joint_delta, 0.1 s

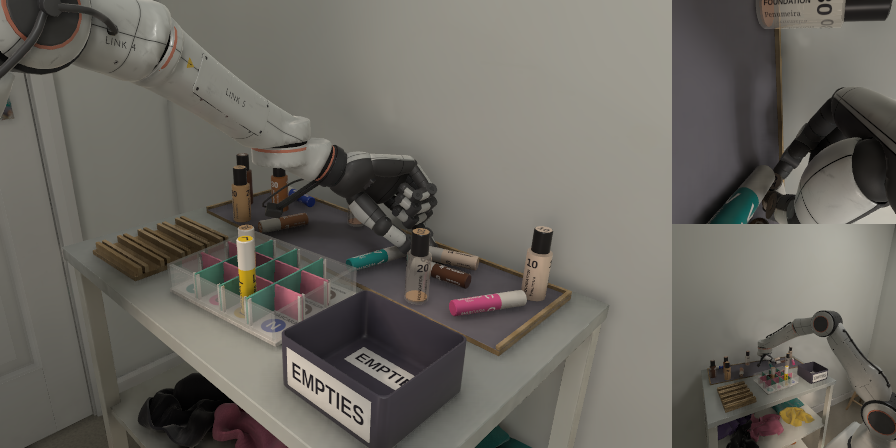R joints -11 37 86 -92 45 30, 828 -43 829, 15 -75 -64, 98 18 1, 6, tips 21 46 176, 23 84 178, 9 62 99, -14 57 88, -30 57 79. Torso joints 348. Base. Camera 115 -455 1200, 71 60 -38, 65 -76 1

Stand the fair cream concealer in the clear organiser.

R500500500500500500494t501510497i501491497m500500496r500501496l501501497 B500500500
